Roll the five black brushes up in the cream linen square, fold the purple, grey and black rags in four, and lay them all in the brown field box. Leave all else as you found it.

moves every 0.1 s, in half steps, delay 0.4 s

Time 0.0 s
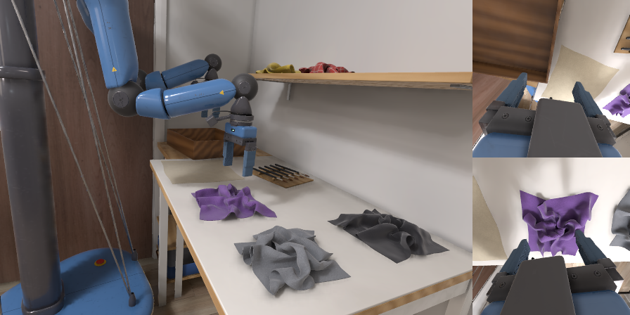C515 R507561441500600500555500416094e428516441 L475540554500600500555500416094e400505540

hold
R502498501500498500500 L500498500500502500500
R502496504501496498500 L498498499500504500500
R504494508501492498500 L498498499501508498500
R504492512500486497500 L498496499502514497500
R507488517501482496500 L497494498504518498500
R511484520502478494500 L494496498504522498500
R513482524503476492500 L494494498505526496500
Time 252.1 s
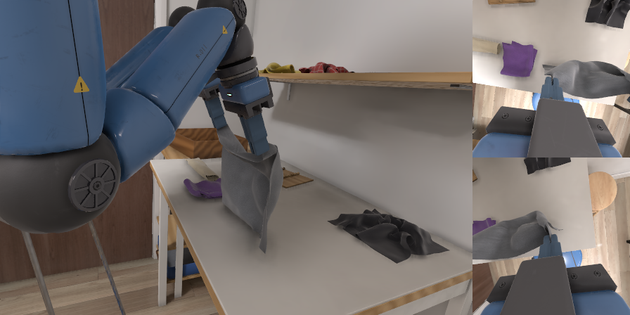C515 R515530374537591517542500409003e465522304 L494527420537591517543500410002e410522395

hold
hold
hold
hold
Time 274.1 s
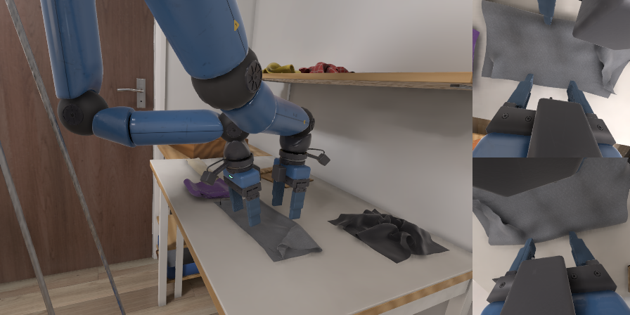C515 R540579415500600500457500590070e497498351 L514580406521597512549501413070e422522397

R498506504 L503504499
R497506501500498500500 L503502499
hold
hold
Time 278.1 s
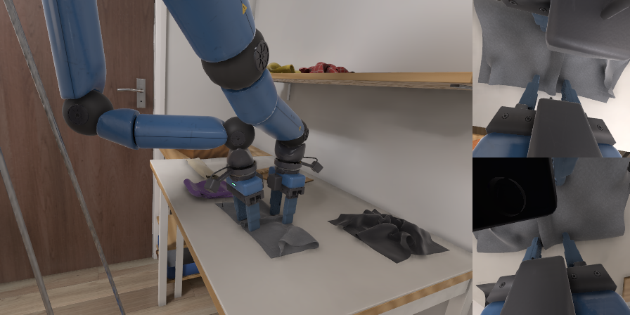C515 R538585418501600500452500587044e500491357 L516584405519597511549500413046e425522397

R499508497500500500490 L499510502500500500491
R499508497500500500490
L497508501
hold
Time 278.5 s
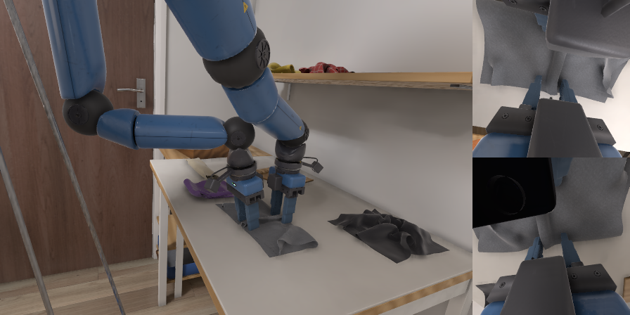C515 R538585418500600500452500587039e500490358 L516584405520597511549500413039e425522397

R499508497500500500493 L497508501499500502492
hold
R499508497499500502490 L500510500501500503491
R499508497499500502490
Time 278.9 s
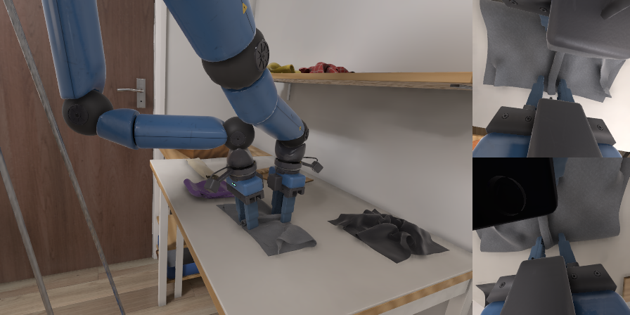C515 R538585418500600500452500587029e500491357 L516584405520597511549500413030e424522397

R499508497500500500493 L497508501500500500493
hold
R499508497500500500494 L498508504500500500494
R499508497500500500494 L498510504499500502494
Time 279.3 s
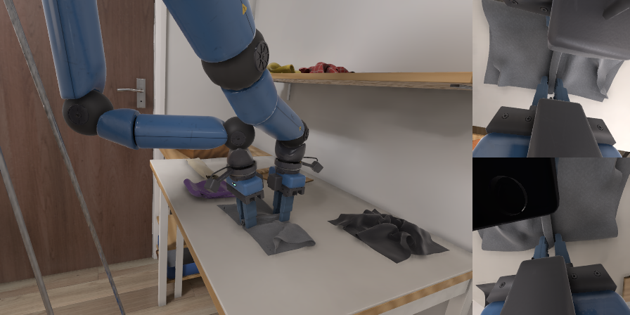C515 R538585418500600500452500587015e500491358 L516584405519597511549500413015e425522397

R499508497500500500494 L497510501501500503494
L497508501
hold
hold
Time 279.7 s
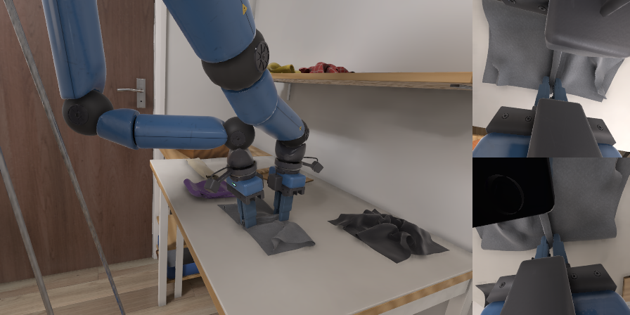C515 R538585418500600501452499587012e500491357 L516584405520597511549500413012e425522397

R499506497 L496508503500500500500
R498504499 L496506503501500498500
R498502499 L497504501502500496500
R499500497 L497502501503500495500
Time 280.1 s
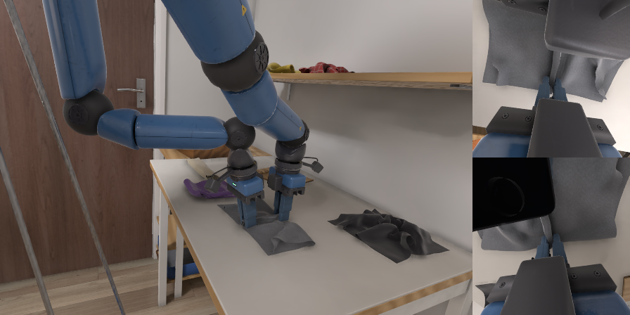C515 R538585418500600501452499587011e500492357 L516584405520597511549500413011e425522397

R499498497 L497500501
R498496499 L498498499502502496500
R500494500500500500495 L498496499
R500492500 L498494499
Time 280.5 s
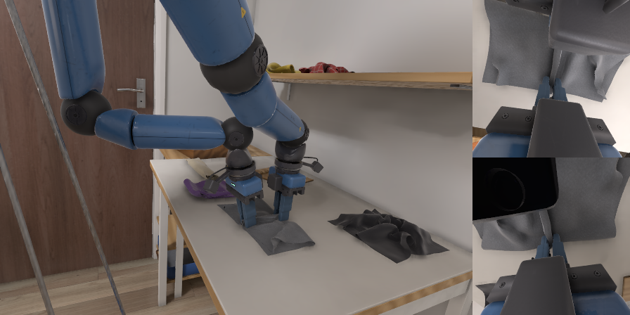C515 R538585418500600501452499587010e499492356 L516584405522597512549500413011e423522397

R500492500 L498492499
R500492500 L498490499
R502492501 L498492499
R500492500 L498492499
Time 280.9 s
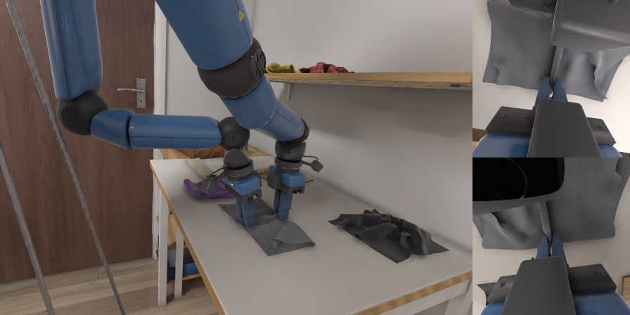C515 R538584418500600501451499587009e498494355 L515583406524596513548500412011e421522397

R500494500
R500496500 L500496500
hold
hold
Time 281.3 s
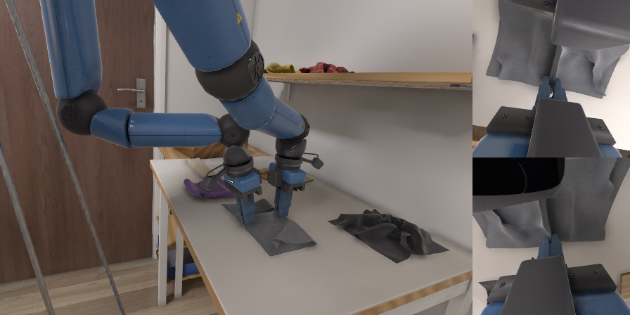C515 R538582418500600501452499587005e498495354 L515582406524596513548500412011e421522397

hold
R502496501 L498496499
R502492501 L499492497
R502486501 L499486497
R500482500 L501480498500498500500
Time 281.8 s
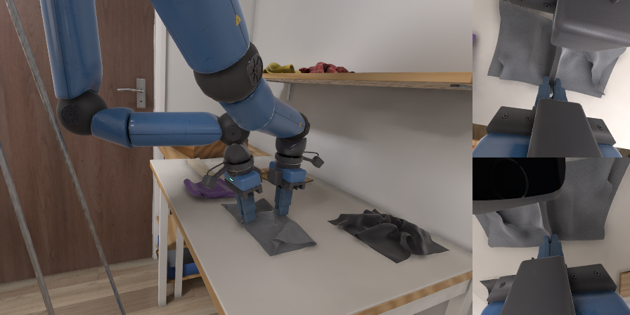C515 R538581418500600501452499587005e498496354 L515581406524596513548500412011e421522397

R502478501 L501476498
R502476501 L499474497
R502476501 L498474499502500501500
R502476501 L498476499
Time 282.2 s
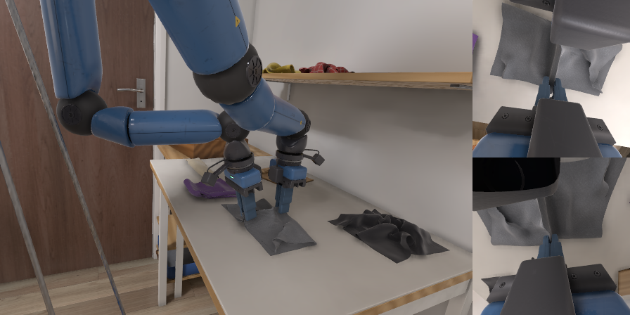C515 R538579418500600501452499587005e497496353 L515578405524596513548500412011e421522397

R502474501 L500474500
R502474501500502500500 L500474500500502500500
R504472502 L499472502
R504470500501504498500 L499472502500504500500
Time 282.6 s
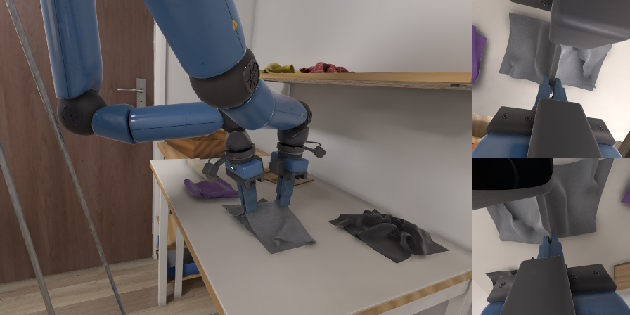C515 R538575418500600501452499587005e496498352 L516574405524596514549500413011e422522397

R503470499501504498490 L499470502
R503472499500504500500 L499470502499504502500
R503474499 L500474500
R503478499500504500500 L500478500500504500500
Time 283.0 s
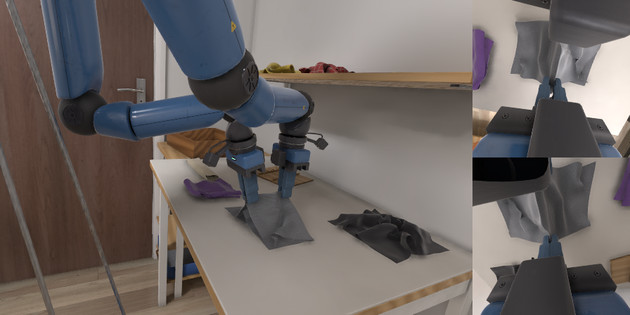C515 R538569418500600501452499588004e496499351 L516568405524596514548500412011e422522397

R503484499 L499484502
R502490501 L497490501
L498494499
R500498500
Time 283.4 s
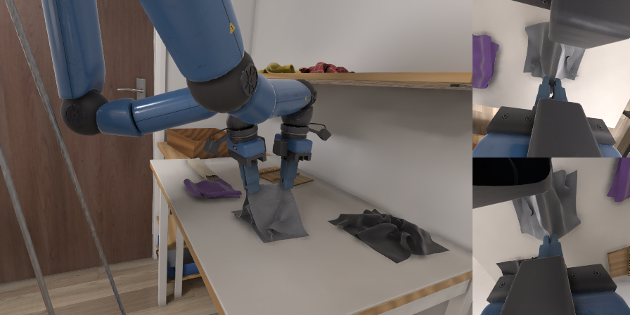C515 R539563418500600501455499589003e496499350 L516562406524596513546500411011e423522397

hold
hold
hold
R502504501 L500504500
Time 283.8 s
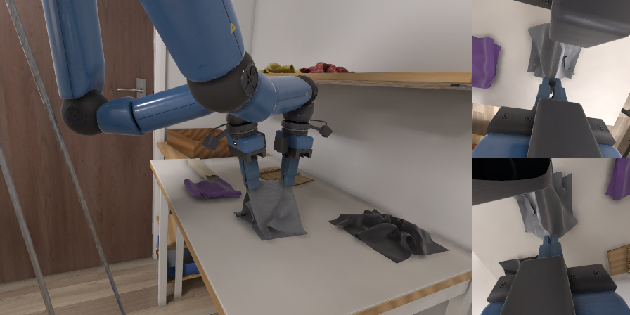C515 R539560418499600501456499590003e496499350 L516559406525596513545500411011e423522397

R501510503499498497500 L500508500
R499516502499496497500 L499516497500498500500
R499520502501496498500 L499522497500496500500
R499524502501496498500 L499524497499494502500
R499524502501496498500 L499524497
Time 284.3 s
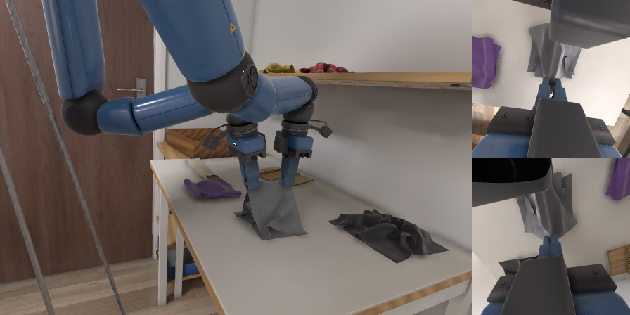C515 R539561418500600500456499590003e496499350 L516560406525596513545500411011e424522397

R499520502 L499522497500498500500
R500520500 L499520497
R500518500 L498520499
R500518500 L498520499
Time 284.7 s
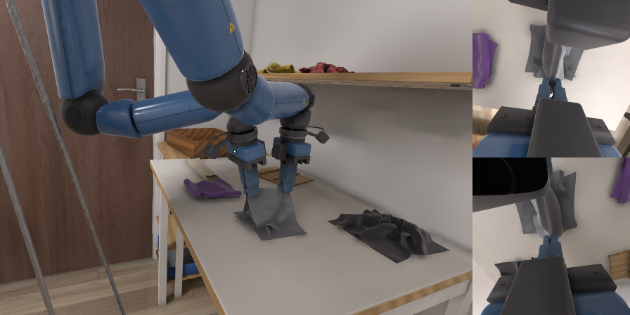C515 R539566418501600500453500588003e496499351 L516565406524596513548500412011e423522397

R500518500 L498518499
R500518500 L498518499
R500516500 L498518499
R500516500501498498500 L498518499
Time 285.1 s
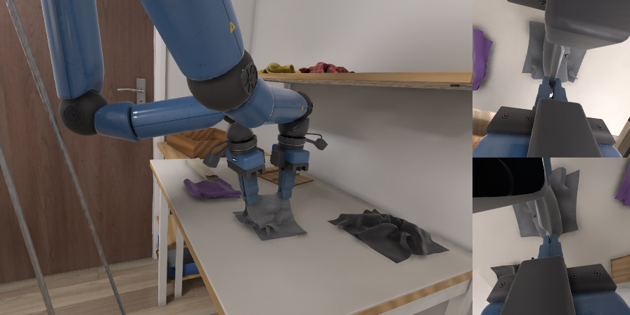C515 R538570418501600500453500588003e496499351 L516569405524596513548500412011e423522397

R500514500 L498516499
R500510500500500500526 L498512499500500500519
R500506500 L498508499
R500504500
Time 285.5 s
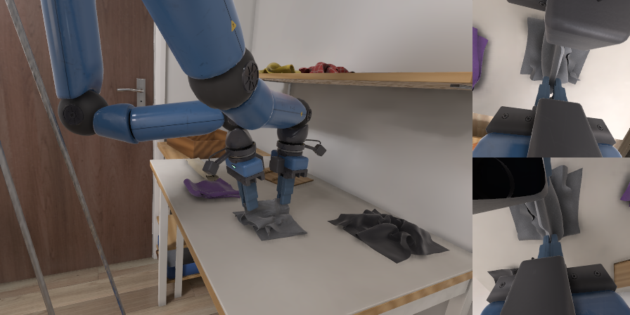C515 R538574418501600501452500588003e496498352 L516573405524596513548500412011e422522397

hold
hold
hold
hold
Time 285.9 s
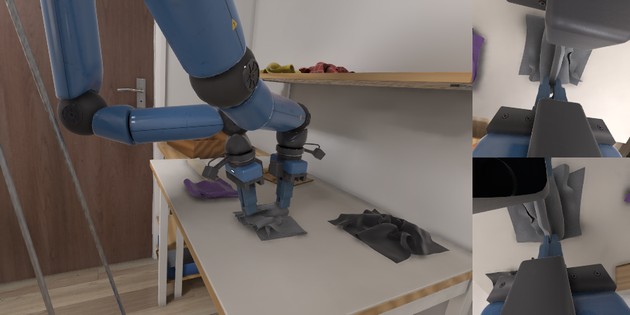C515 R538576418501600501452500588003e496498352 L516576405524596513548500412019e422522397

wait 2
R500498500 L501498498
L501496498
R502494501 L498494499
R502488501 L496490498
R502484501 L496486498
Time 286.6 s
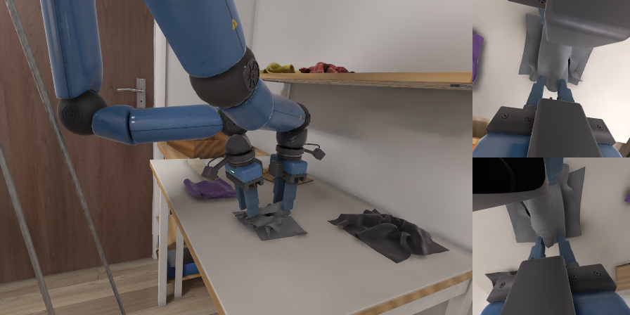C515 R538576418501600501452500588029e496498352 L516576405524596513548500412030e422522397

R501484498 L496482498
R503482499 L495482497
R502482501500500500540 L495482497500500500540
R502484501500500500540 L497484501500500500540
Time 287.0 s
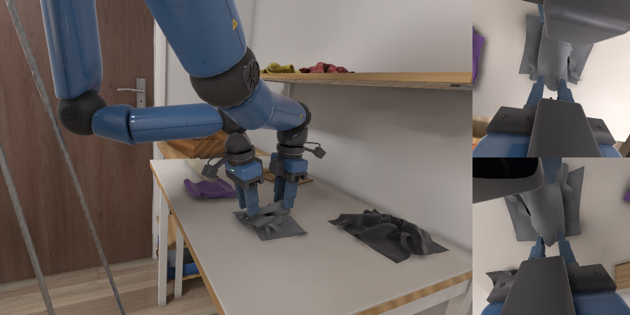C515 R539575418501600501452500588029e496498352 L515574405524596513548500412030e421522397

R501486498500502500540 L499486502500500500540
R502488496500506500540 L498488504500504500540
R503488495500508500540 L497488505499510502540
R503488490500514500527 L496488507501514503536
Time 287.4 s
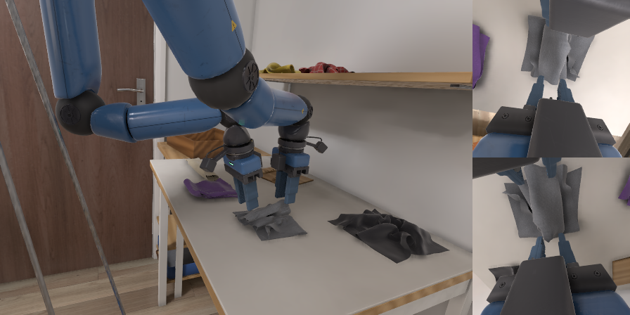C515 R539571418501600501452500588029e496498351 L514570404524596513548500412030e421522397

R506488488500518500500 L495488509501518503500
R507488486500522500500 L493490510500522504500
R508486484500524500500 L494490512500524504500
R508488484499526502500 L494490512500526504500
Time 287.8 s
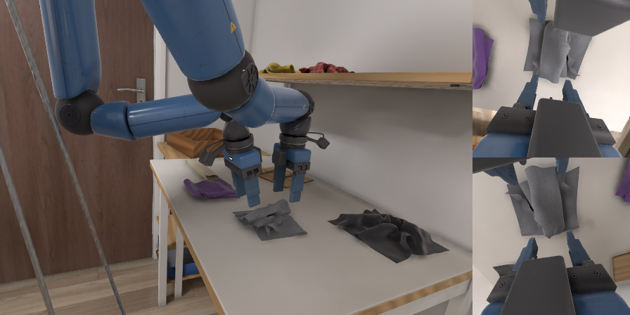C515 R539569418501600501455500589060e496499350 L514568405524596513546500411051e421522397

R507490481499528502500 L494490512500528504500
R507490481500530500500 L494490512500530504500
R507490481500530500500 L493492514500530504500
R509492482500530500500 L493494514500530504500
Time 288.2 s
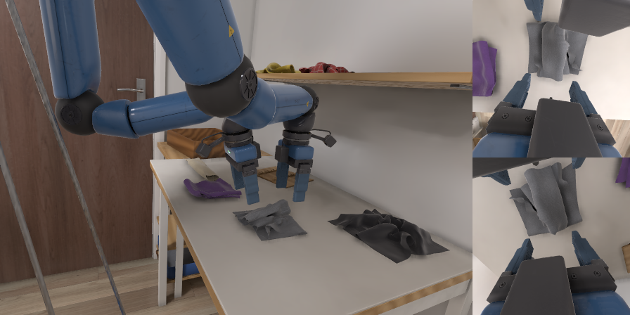C515 R541566415502600501470500596080e496501348 L513565408523597509530501405080e421522397

R507494481497530501500 L494494512500530504500
R506496483497530501500 L495496511499530506500
R505498487500528500500 L496498512500528504500
R503498486500526500500 L498498513502528505500
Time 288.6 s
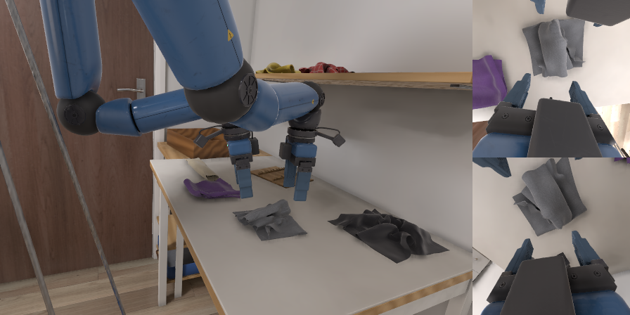C515 R543563411501600500492500600080e496503345 L511563410521598503508502400080e421522398

R503498486500528500500 L500500513504528506500
R501500485500530500500 L503500513504528506500
R497500483500532500500 L504500513503530504500
R496500482500532500500 L507500517503534504500
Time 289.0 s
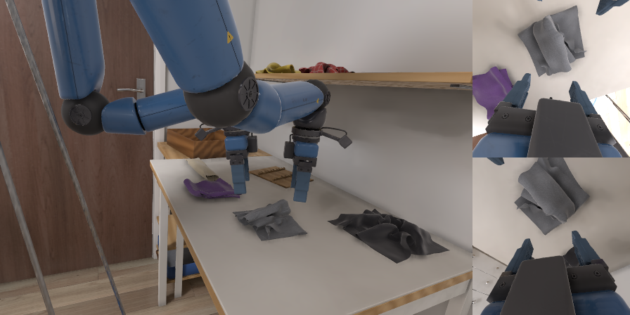C515 R544563407501600499513501599080e496504343 L510563413518598499487501401080e423522398

R496502482500534500500 L508502520504534506500
R494502481500536500500 L511500519505534507500
R494500481500536500500 L511502519504536506500
R492502480500534500500 L512502520504536506500
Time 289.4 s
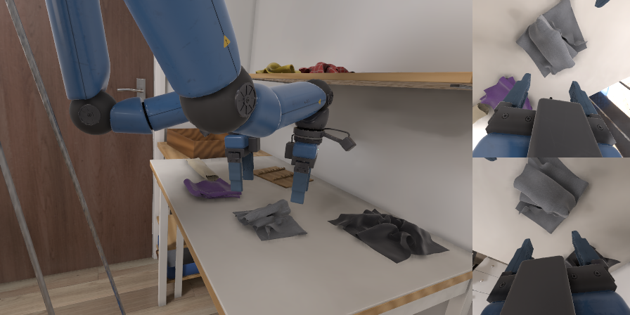C515 R544562404500600499537500593080e495506341 L511563416514599497463503407080e427522399

R491502482500534500500 L512500520504534505500
R491502482500532500500 L512500520504532505500
R491502482499530502500 L511502519504530506500
R494500486499528502500 L511500517503528504500
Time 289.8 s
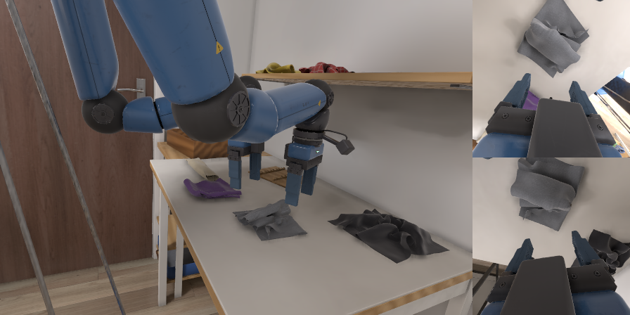C515 R543563400500600500561500579080e493508337 L513563420508600497439502421080e433521401

R494500486500526500500 L512500515503524504500
R493502487500520500500 L511500514503520504500
R496502491500516500500 L508500511503516504500
R496500494500512500500 L505500507502512501500
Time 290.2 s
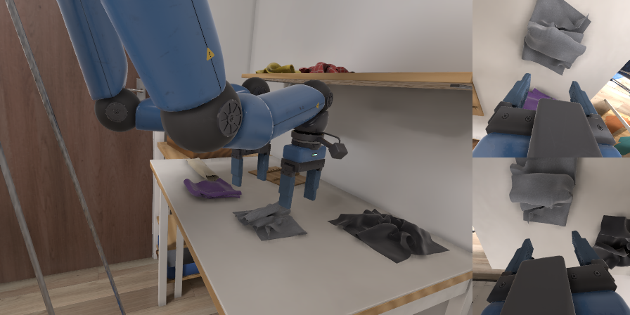C515 R541563396500600499579500562080e491511334 L515564425503600498421501438080e438520403

R496500494498508499500 L503500504500508500500
hold
R500500500500500500500
hold
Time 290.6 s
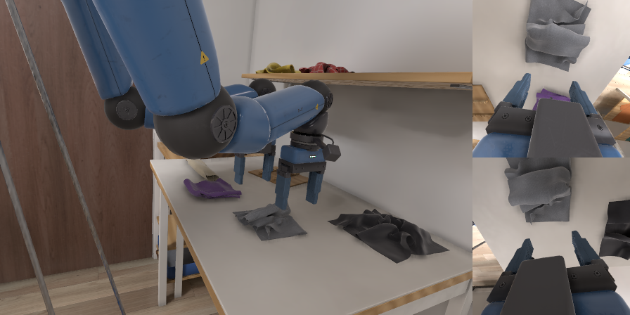C515 R540564393500600500588500548080e490512332 L518564428500600500412500452080e442518405

hold
R495508504500500500504 L505508498502502501490
R493520510500502500500 L513520497
R489532512 L518532496500502500500
R487540516502504501500 L522540496500504500500
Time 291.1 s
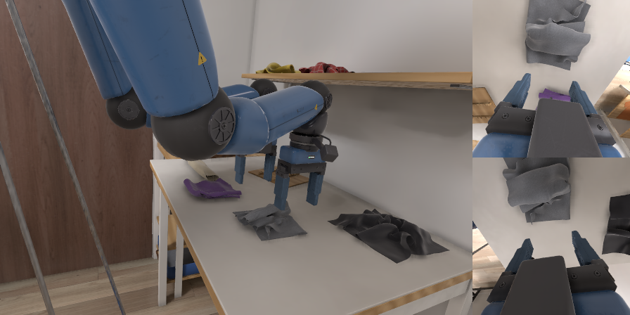C515 R540564392500600499589500545080e489512331 L518564428500600500411500455080e443518405

R487542516 L521540495
R490538515 L516536495501502498500
R493532510 L509530496
R495526506 L504526497
